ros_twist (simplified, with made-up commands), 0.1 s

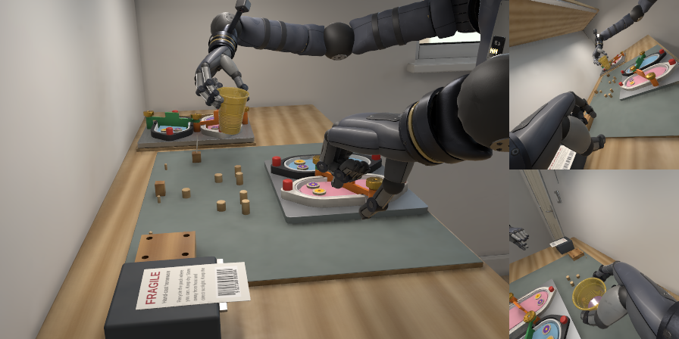R 640 -122 171, -39 58 -72, 83 56 1, 54, tips 15 11 124, 23 81 125, 6 80 125, -10 43 56, -22 41 51. L 525 367 147, 19 -36 -91, -42 81 -41, 22, tips 15 -21 124, 15 -72 125, 6 -43 74, -10 -40 66, -22 -39 59. Base. Camera 683 869 360, -8 -94 -33, -99 10 -3

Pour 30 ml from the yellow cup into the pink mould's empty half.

right_twist: {linear: {x: -0.140, y: 0.152, z: -0.001}, angular: {x: -0.06, y: -0.21, z: 1.00}}
right_gripper: {position: 0.039}
right_thumb: {thumb_x: 0.000, thumb_y: 0.000, thumb_z: 0.000}
right_index: {index_x: 0.000, index_y: 0.000, index_z: 0.000}
right_middle: {middle_x: 0.000, middle_y: 0.000, middle_z: 0.000}
right_ring: {ring_x: 0.000, ring_y: 0.000, ring_z: 0.000}
right_little: {little_x: 0.000, little_y: 0.000, little_z: 0.000}
left_twist: {linear: {x: 0.000, y: 0.000, z: 0.000}, angular: {x: 0.00, y: 0.00, z: 0.00}}
left_gripper: {position: 0.022}
left_thumb: {thumb_x: 0.000, thumb_y: 0.000, thumb_z: 0.000}
left_index: {index_x: 0.000, index_y: 0.000, index_z: 0.000}
left_middle: {middle_x: 0.000, middle_y: 0.000, middle_z: 0.000}
left_ring: {ring_x: 0.000, ring_y: 0.000, ring_z: 0.000}
left_little: {little_x: 0.000, little_y: 0.000, little_z: 0.000}
cmd_vel: {linear: {x: 0.000, y: 0.000}, angular: {z: 0.00}}
